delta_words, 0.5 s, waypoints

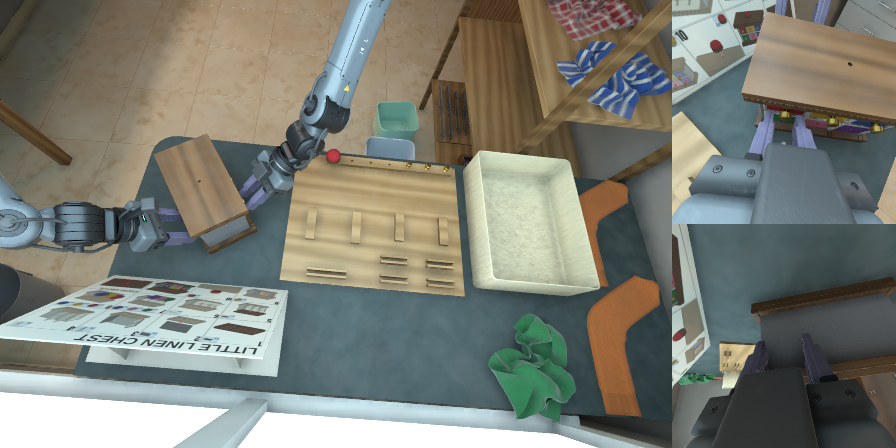R -299 699 270, 53 79 31, -51 0 86, 50. L -166 702 347, -66 64 -38, -50 0 86, 28. Base. Camera 796, 6 92 38, 100 -7 0

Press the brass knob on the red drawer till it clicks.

R away 1 L right 6 away 21 ccw 1 B500500500
